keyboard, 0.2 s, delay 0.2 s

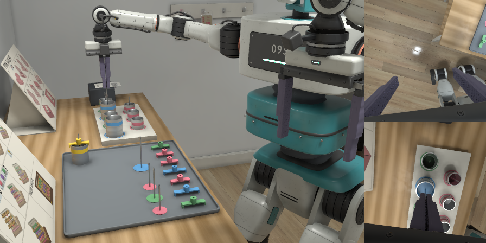R -292 400 1479, 0 100 0, 96 0 28, 2. L 243 295 682, 0 100 0, -65 0 76, 128. Base. Camera 1351, 0 35 94, 100 1 0

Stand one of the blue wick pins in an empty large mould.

R> f16 x2
